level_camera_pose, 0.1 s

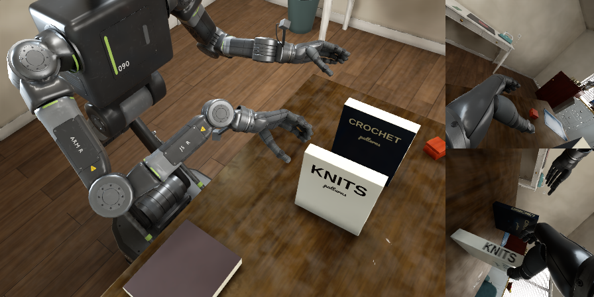R 149 683 585, 69 45 -56, 61 5 79, 73, tips 15 3 124, 21 91 125, 4 90 125, -13 91 121, -27 91 109. L 311 645 879, 76 24 -60, -62 0 -79, 91, tips 15 7 125, 21 -100 126, 4 -100 126, -13 -100 121, -28 -100 105. Camera 887, -4 76 65, 100 5 0
R537671396569545444561505579073t500500500i500500500m500500500r500500500l500500500 L578661470576524440438500421091t500500500i500500500m500500500r500500500l500500500

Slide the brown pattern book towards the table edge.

R536670397569546444561505579073t500499500l499502499 L578661470576524440439500421091
